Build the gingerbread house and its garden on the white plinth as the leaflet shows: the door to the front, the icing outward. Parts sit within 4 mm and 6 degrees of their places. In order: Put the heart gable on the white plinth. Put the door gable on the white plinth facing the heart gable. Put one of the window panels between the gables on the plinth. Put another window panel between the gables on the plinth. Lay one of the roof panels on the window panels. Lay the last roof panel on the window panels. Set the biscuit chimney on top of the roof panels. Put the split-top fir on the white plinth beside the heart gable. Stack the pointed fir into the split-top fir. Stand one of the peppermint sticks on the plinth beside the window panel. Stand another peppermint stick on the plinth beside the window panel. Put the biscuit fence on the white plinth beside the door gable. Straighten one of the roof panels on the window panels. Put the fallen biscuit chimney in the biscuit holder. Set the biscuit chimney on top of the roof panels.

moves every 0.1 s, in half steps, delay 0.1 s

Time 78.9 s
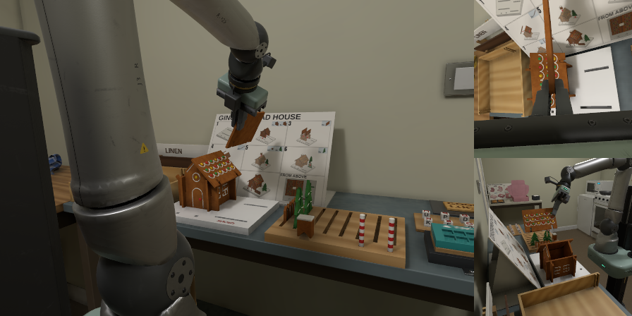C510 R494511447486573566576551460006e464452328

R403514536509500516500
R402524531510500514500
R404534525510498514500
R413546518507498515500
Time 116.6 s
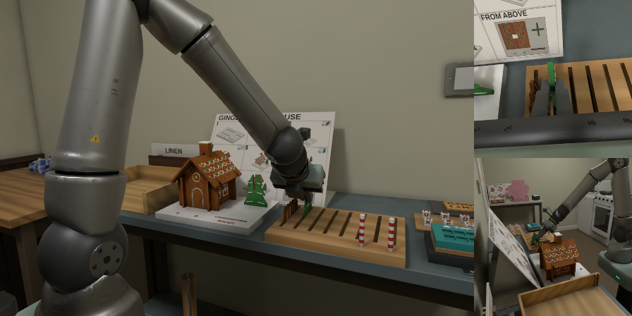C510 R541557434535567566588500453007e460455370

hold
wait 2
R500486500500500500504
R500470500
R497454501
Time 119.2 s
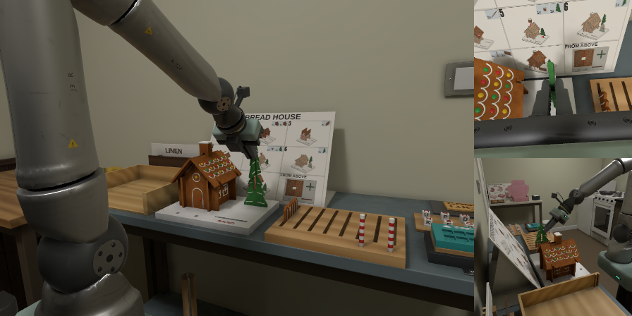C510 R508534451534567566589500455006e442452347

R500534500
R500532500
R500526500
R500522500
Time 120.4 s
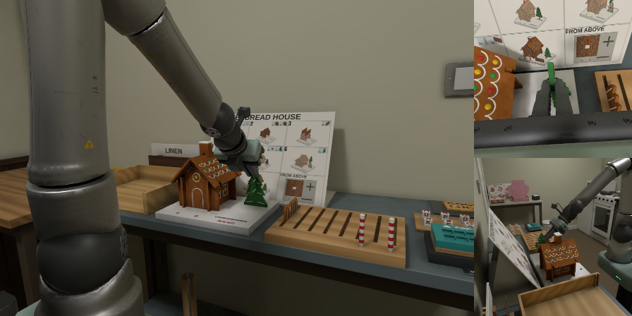C510 R509544451534567566589500455006e451452349

R498516499e494500517
R500522500e488500528
R502526501
R502528501
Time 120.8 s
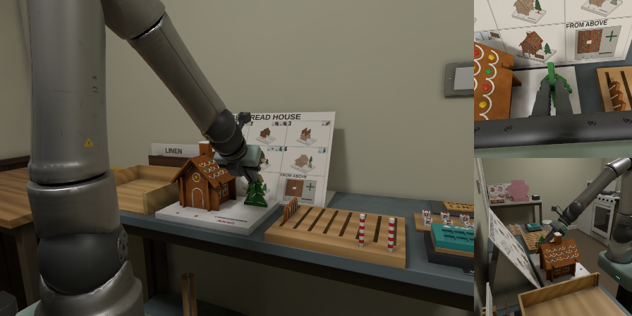C510 R509550451533568566589500455006e449452355

R500526500
R500518500501500498500
R500512500
hold
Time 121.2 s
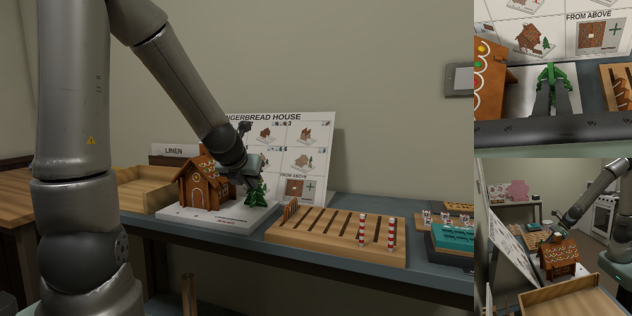C510 R509553451534567566589500455006e449452359

R500502500
hold
hold
R500500500500500500514
hold
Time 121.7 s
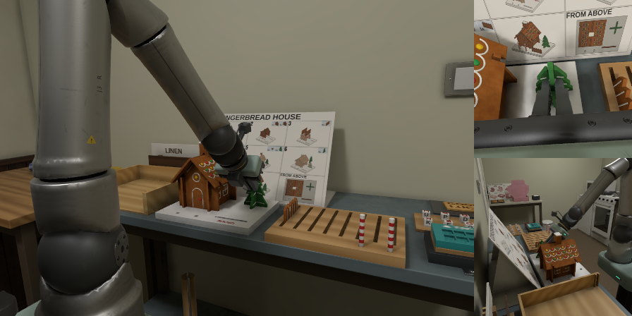C510 R509554451534567566589500455006e449452360

hold
hold
R498496499
R498484495
R496474488
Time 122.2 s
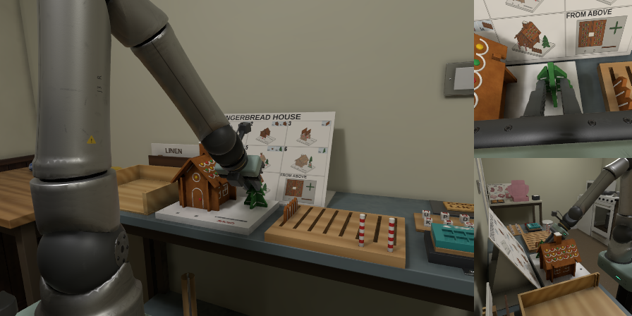C510 R508553451534567566589500455020e449452357

R496472486
R498474489500502500500
R500472489500504500500
R501472485500504500500e540508434
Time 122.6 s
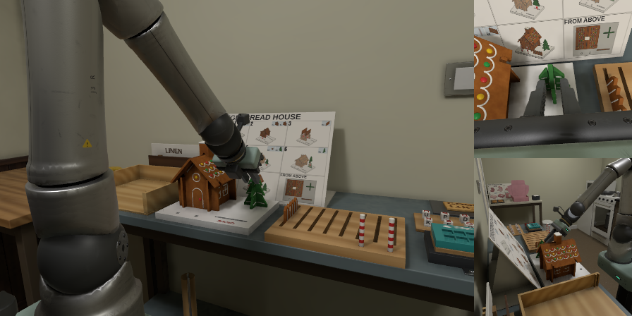C510 R508547448535567566589500454020e450452347

R516472474499512502500e554514426
R537470460499524504503e539516431
R554474445497532503500e517514445
R566480434497534501500
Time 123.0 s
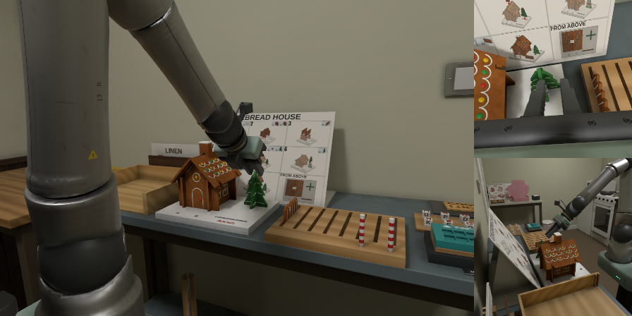C510 R513540441542568560582501443023e459455331

R570486427497534501500
R570492423497532501500
R568498420499532502500
R567500418499532502500
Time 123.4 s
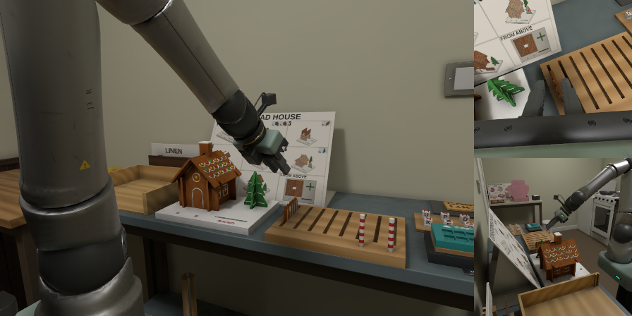C510 R529537424554570547565501424023e458457325

R565504417497532501500
R562508416497530501500
R559514417497530501500
R558518414499532502500
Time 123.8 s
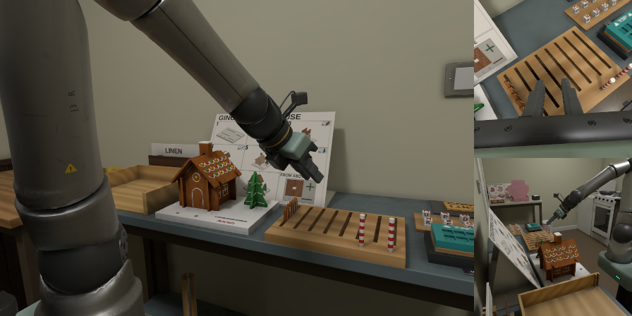C510 R545539403564571530542501409023e455457324

R549526426499530502500
R542530436497528501500
R532530458497520501500
R520528479500512500500
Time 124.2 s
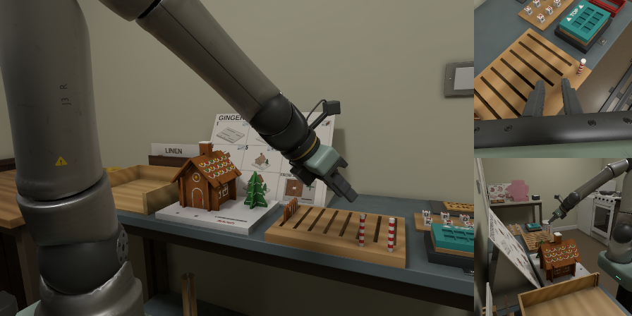C510 R554545390567572517524500403023e453453336

R511518493
hold
hold
hold
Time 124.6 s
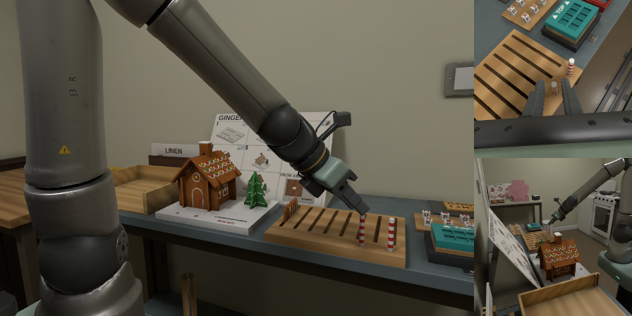C510 R556548388568572515521501402023e453452343

hold
hold
R504512499
R511524500498500499500
R513532505497500501500
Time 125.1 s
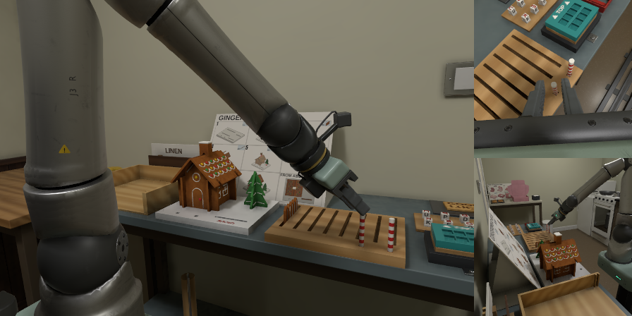C510 R557550388568572515521500402023e452452351

R512534502e492510642
R512528502e493520633
R509520503e498520595
Re502512547
